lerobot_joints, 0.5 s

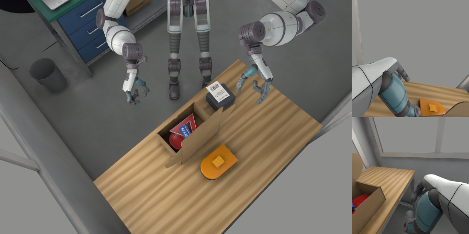R joints 11 38 -8 134 10 -74 87, 577 -263 125, 40 42 -82, 73 -68 0, 17, tips 24 32 134, 25 84 136, 9 54 93. L joints 55 55 -37 133 21 -90 121, 678 242 333, 59 -41 -70, -57 -82 0, 52, tips 21 -8 153, 21 -107 155, 9 -54 93. Torso joints 517. Base. Camera 1177 -25 1287, -39 -5 -92, 1 100 -5
{"right_j1.pos": 11.0, "right_j2.pos": 37.6, "right_j3.pos": -8.3, "right_j4.pos": 133.8, "right_j5.pos": 9.6, "right_j6.pos": -73.8, "right_j7.pos": 86.7, "right_grip.pos": 14, "right_thumb_x.pos": 24.2, "right_thumb_y.pos": 31.7, "right_thumb_z.pos": 133.6, "right_index_x.pos": 25.4, "right_index_y.pos": 84.2, "right_index_z.pos": 135.6, "right_middle_x.pos": 8.7, "right_middle_y.pos": 54.5, "right_middle_z.pos": 92.6, "left_j1.pos": 55.0, "left_j2.pos": 55.0, "left_j3.pos": -36.7, "left_j4.pos": 133.3, "left_j5.pos": 20.8, "left_j6.pos": -89.7, "left_j7.pos": 121.4, "left_grip.pos": 44, "left_thumb_x.pos": 21.0, "left_thumb_y.pos": -8.2, "left_thumb_z.pos": 153.4, "left_index_x.pos": 21.0, "left_index_y.pos": -107.3, "left_index_z.pos": 154.5, "left_middle_x.pos": 8.6, "left_middle_y.pos": -54.2, "left_middle_z.pos": 92.6, "t1.pos": 516.9, "forward.pos": 0.0, "left.pos": 0.0, "turn_left.pos": 0.0}

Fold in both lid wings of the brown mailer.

{"right_j1.pos": 10.9, "right_j2.pos": 37.6, "right_j3.pos": -8.2, "right_j4.pos": 133.9, "right_j5.pos": 9.7, "right_j6.pos": -73.7, "right_j7.pos": 86.7, "right_grip.pos": 14, "right_thumb_x.pos": 24.3, "right_thumb_y.pos": 31.7, "right_thumb_z.pos": 133.6, "right_index_x.pos": 25.5, "right_index_y.pos": 84.2, "right_index_z.pos": 135.6, "right_middle_x.pos": 8.7, "right_middle_y.pos": 54.2, "right_middle_z.pos": 92.4, "left_j1.pos": 55.1, "left_j2.pos": 55.0, "left_j3.pos": -36.7, "left_j4.pos": 133.4, "left_j5.pos": 20.8, "left_j6.pos": -89.8, "left_j7.pos": 121.4, "left_grip.pos": 44, "left_thumb_x.pos": 21.1, "left_thumb_y.pos": -8.4, "left_thumb_z.pos": 153.4, "left_index_x.pos": 21.0, "left_index_y.pos": -107.1, "left_index_z.pos": 154.5, "left_middle_x.pos": 8.6, "left_middle_y.pos": -54.6, "left_middle_z.pos": 92.4, "t1.pos": 516.9, "forward.pos": 0.3, "left.pos": -69.5, "turn_left.pos": 5.7}
